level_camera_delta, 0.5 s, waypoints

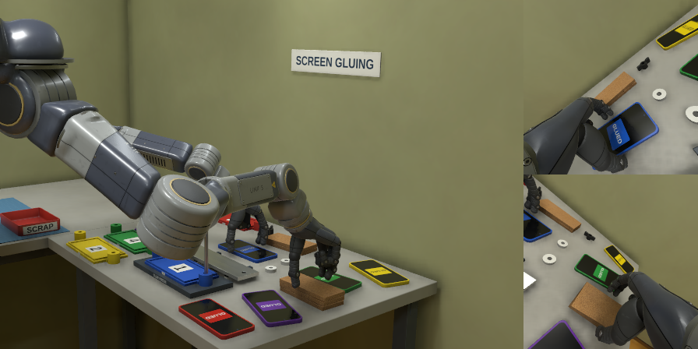R 105 456 1210, 0 100 1, 76 0 65, 64, tips 15 8 124, 24 86 125, 6 86 125, -10 40 66, -22 39 60. L -29 477 1480, 1 100 1, -75 1 -66, 76, tips 15 -1 124, 24 -92 125, 7 -92 125, -10 -41 66, -21 -39 59. Base. Camera 500, 0 20 98, 100 -2 0

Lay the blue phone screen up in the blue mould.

R500512500500499499486t500508500i500492500m500492500r500500500l500500500 L499518500500500500483t500494500i500508500m500506500r500500499l500500500 B500500500
